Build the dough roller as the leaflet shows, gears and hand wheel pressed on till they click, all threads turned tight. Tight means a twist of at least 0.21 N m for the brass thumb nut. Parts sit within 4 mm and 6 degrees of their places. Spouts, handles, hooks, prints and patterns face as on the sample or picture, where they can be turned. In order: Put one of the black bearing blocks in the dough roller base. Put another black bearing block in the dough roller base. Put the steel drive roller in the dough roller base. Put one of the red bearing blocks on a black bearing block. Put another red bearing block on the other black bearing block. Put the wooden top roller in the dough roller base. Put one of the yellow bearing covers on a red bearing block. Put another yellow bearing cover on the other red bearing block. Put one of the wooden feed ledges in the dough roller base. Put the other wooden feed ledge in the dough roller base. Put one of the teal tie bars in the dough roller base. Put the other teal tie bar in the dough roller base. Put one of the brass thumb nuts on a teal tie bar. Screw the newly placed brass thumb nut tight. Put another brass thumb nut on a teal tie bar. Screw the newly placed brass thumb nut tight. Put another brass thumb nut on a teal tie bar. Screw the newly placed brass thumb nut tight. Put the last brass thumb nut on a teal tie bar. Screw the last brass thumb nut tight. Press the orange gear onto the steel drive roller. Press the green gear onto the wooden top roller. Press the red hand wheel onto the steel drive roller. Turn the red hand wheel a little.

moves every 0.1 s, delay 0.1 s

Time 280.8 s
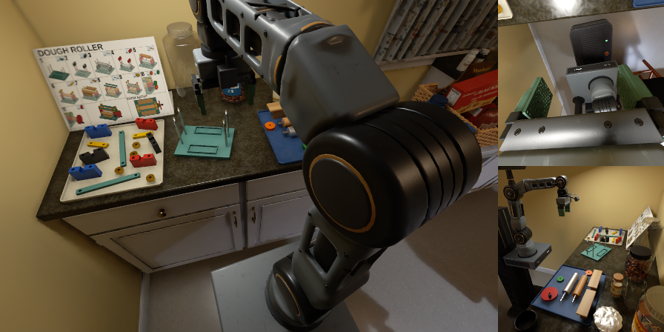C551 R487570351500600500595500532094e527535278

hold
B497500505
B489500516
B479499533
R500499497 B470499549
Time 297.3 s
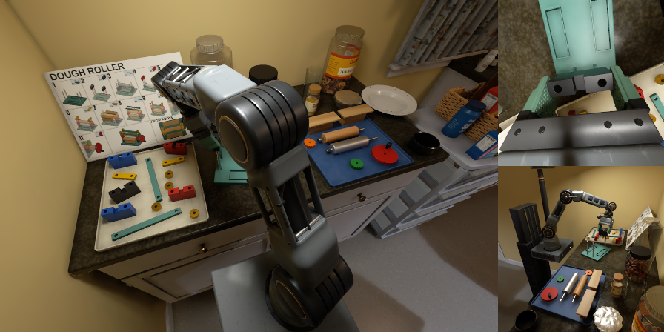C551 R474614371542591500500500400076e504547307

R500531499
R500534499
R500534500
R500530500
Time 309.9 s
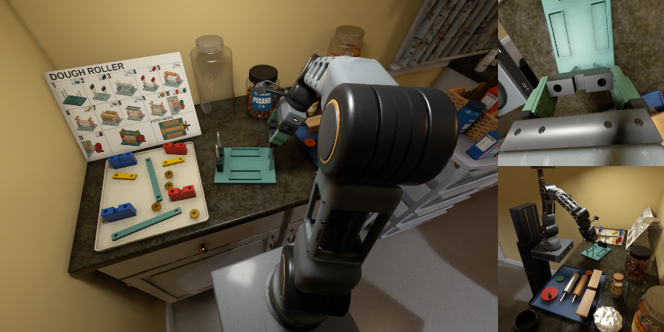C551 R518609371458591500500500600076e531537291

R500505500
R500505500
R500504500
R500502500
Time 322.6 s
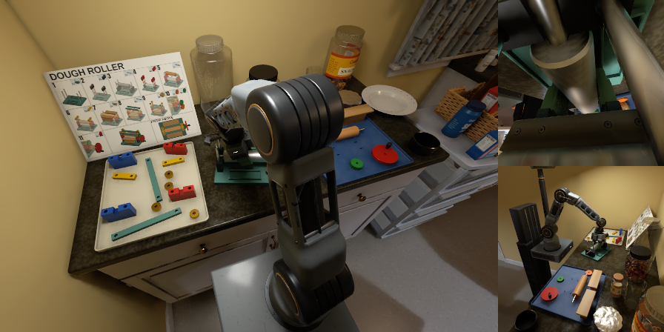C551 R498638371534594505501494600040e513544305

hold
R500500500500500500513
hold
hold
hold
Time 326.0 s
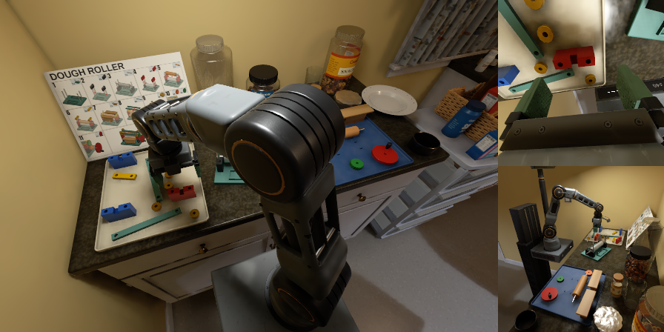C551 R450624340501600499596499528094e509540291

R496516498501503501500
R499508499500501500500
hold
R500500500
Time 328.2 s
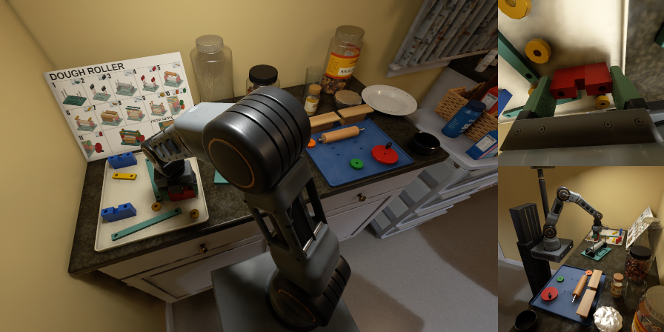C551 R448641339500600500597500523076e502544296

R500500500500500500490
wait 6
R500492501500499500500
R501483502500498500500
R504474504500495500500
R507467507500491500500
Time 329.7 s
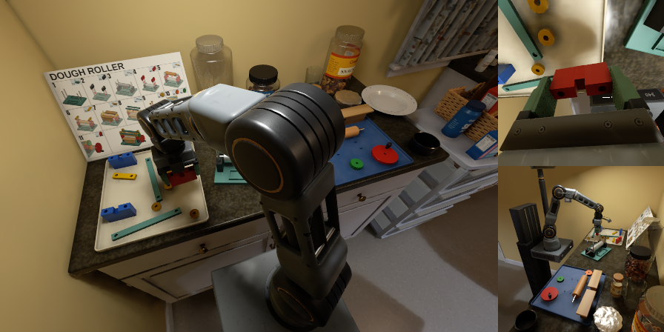C551 R453620344499600500589501545076e511539291

R513475516500481499500
R513482516500481500500
R514488516500482500500
R514491516500482500500
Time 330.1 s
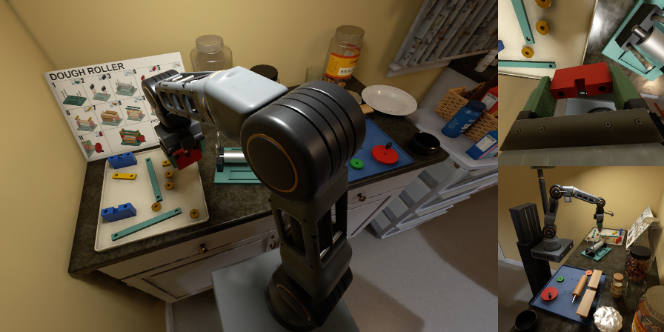C551 R458610350500600500575500566076e513539291

R513493515500481500500
R513492515500481500500
R513492515500481500500
R513493516500481500500
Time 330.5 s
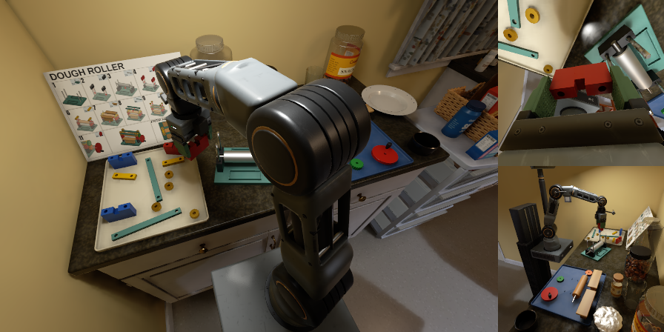C551 R464606358500600500551501586076e515539293

R513493516501482500500
R514493515500482500500
R514492515500481500500
R513493516500481500500
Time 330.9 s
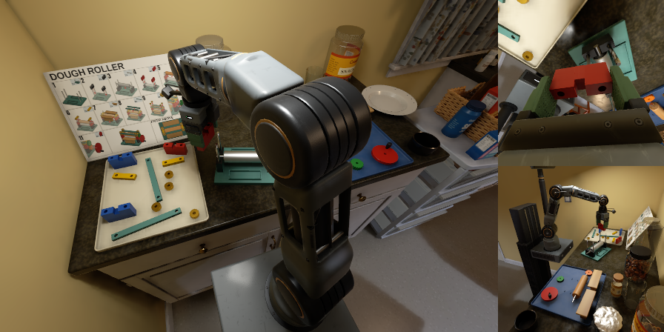C551 R469603364500600500529500596076e515539295

R512495514501483500500
R511499512500486500500
R507505507500491500500
R503511503
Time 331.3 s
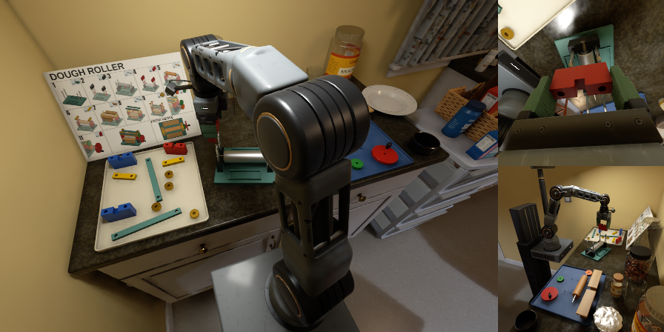C551 R474601370500600500504500600076e516540298

R500509500
R500503500
hold
hold
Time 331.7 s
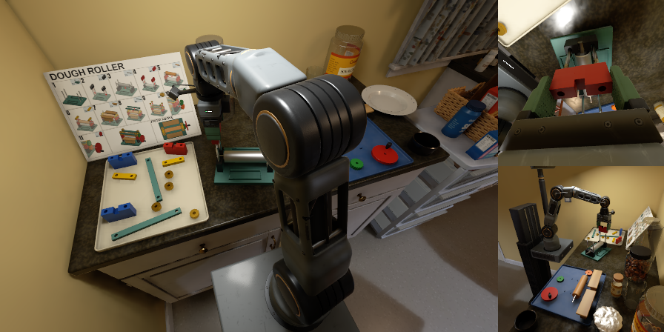C551 R475605371500600500501500600076e516540298

R500500500500499500500
R500502500
R500505500
R500506500
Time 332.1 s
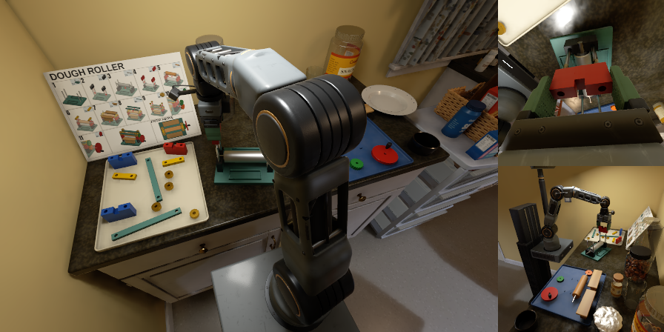C551 R475605371500600500500500600076e516540298

R500505500
R500505500
R500505500
R500505500
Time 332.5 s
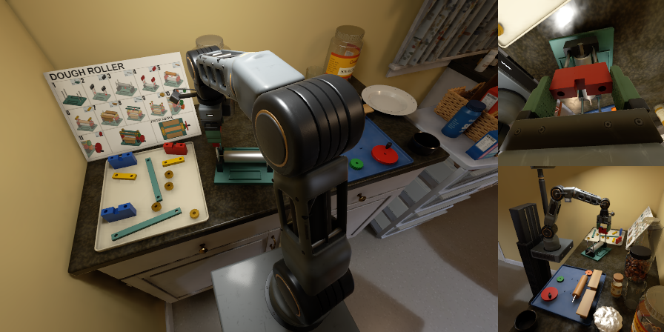C551 R475608371500600500500500600076e516541299

R500505500
R500505500
R500505500
R500505500
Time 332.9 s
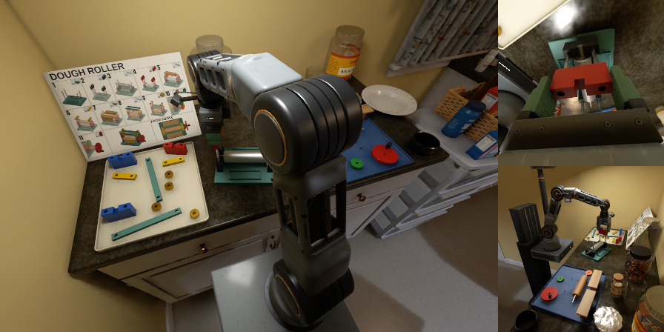C551 R475610371500600500500500600076e515541299

R501504500
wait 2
R500499500
hold
R500502500
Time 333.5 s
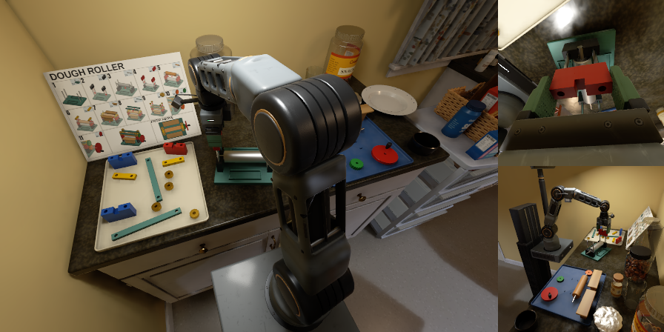C551 R475611371500600500500500600076e515541299

R500508500
R500516500
R500523500
R500525500
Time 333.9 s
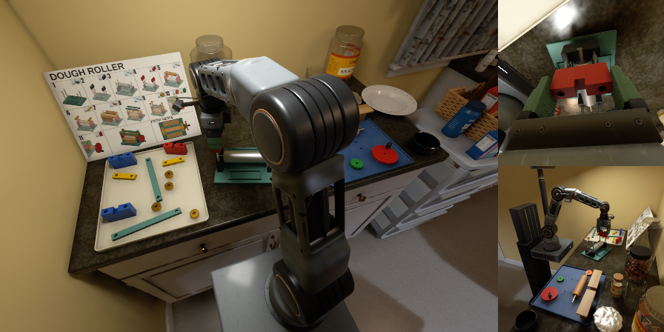C551 R475615371500600500500500600076e515541300

R501523500
R501518500
R501513499
R501508500
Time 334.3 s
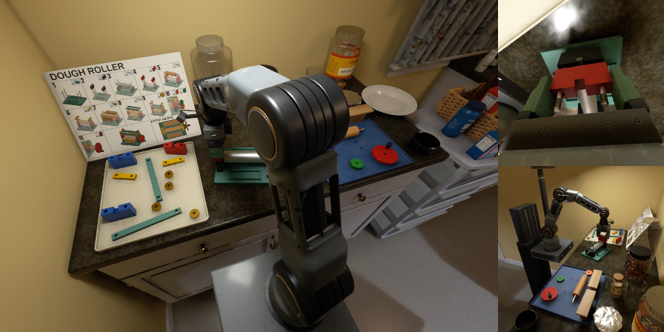C551 R475625371500600500500500600076e513543303

R501504500
hold
hold
R500500500500500500500
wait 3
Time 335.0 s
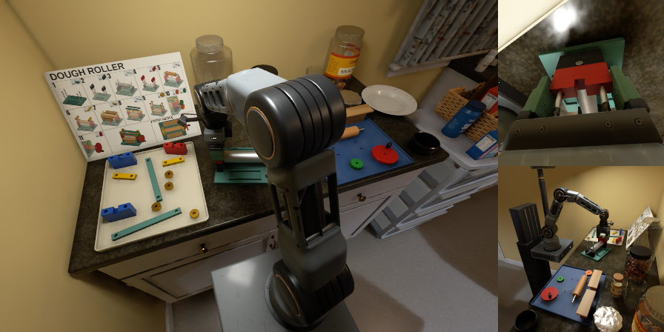C551 R475627371500600500500500600076e513543303

R500500500500500500510
hold
hold
hold
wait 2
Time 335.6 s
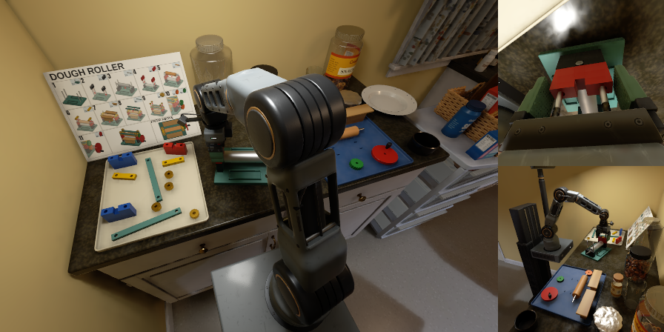C551 R475627371500600500500500600086e513543303

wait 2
R501492500
R501483500
R500470500500498500500
R497463502500496500500
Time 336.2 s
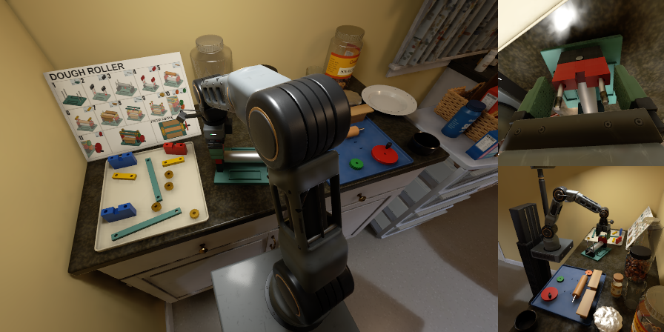C551 R475622371500600500500500600086e514542302

R491469504500491500500
R485481506500485500508
R481489507500482500500
R481491507500481500500
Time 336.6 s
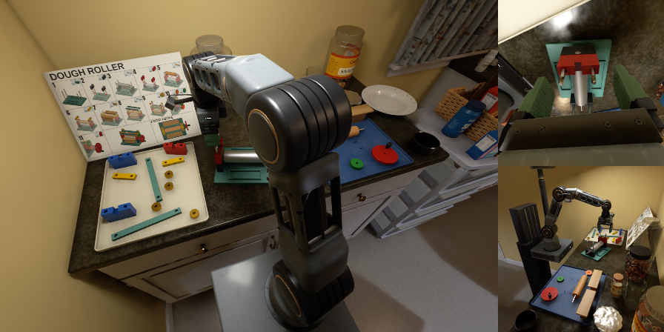C551 R471610372500600500483500599086e514542301

R482493507500481500500
R482495507500481500500
R482497507500481500500
R481498507500482500500
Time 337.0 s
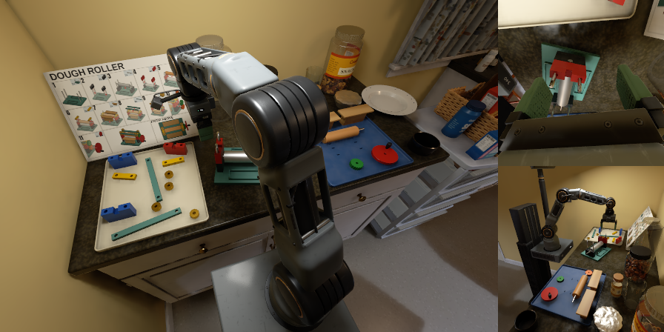C551 R463607375500600500456500590094e509545305

R481499507500482500500
R482500507500481500500
R482500507500481501500
R482500507500482501500
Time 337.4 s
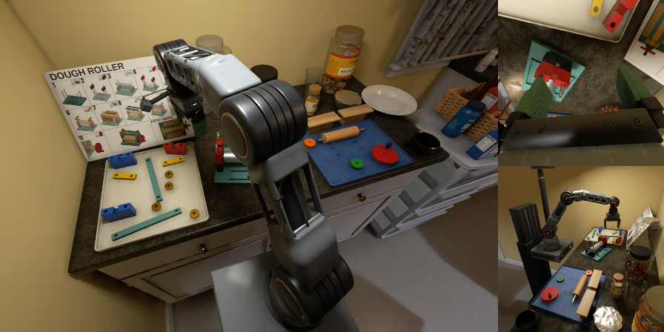C551 R455607378500600500433500574094e504549310

R482501507500482500500
R482502507500482500500
R481505507500482500500
R482509507500481500500
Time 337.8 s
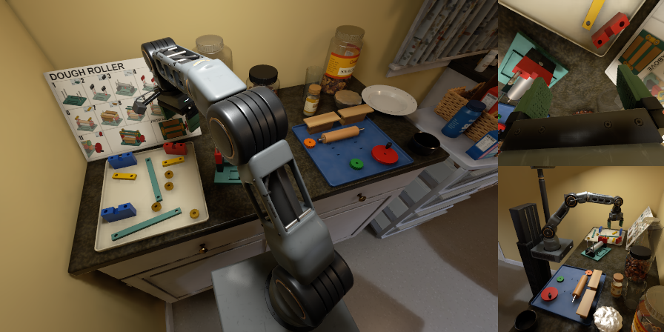C551 R447607381500600500415500553094e499554314

R482515507500481500500
R482521506500482501500
R482527506500482501500
R483530507500482500500
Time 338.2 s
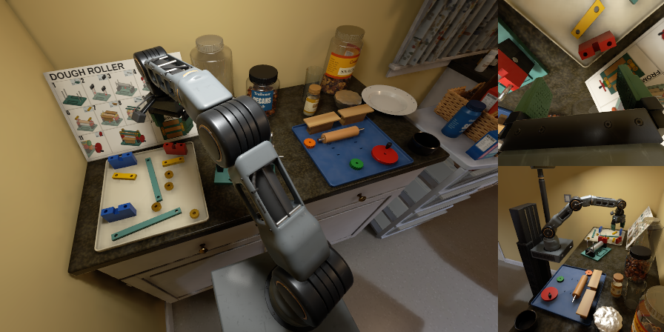C551 R439615384500600500404500527094e493561319

R484529507500484500500
R487526505500487500500
R492521502501492501500
R496516501501496501500
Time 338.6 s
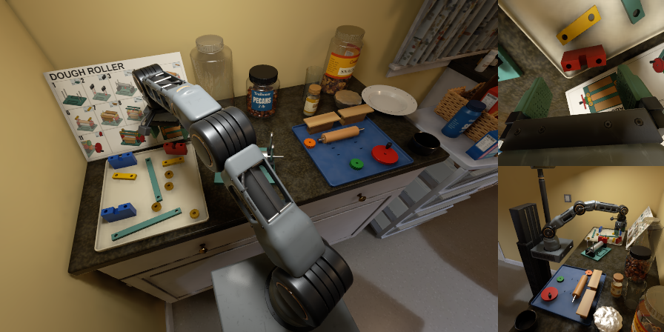C551 R433627387500600499400500505094e488569323

R499508500
R500503500
hold
hold
R500505500500501500500
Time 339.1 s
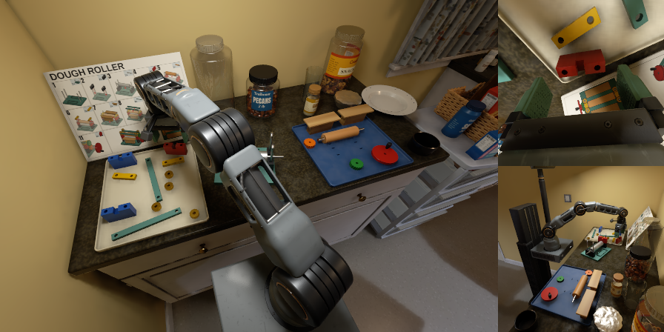C551 R432630387500600500400500503094e487570323

R500511499
R500519499500501500500
R501523499500501500500
R501520500500501500500
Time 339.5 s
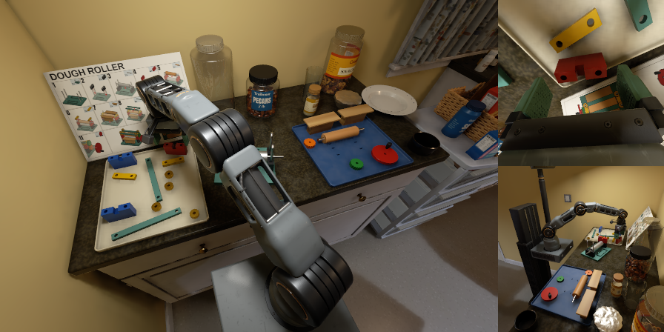C551 R432634386500600500400500505094e487571324

R500514500
R500507500
hold
hold
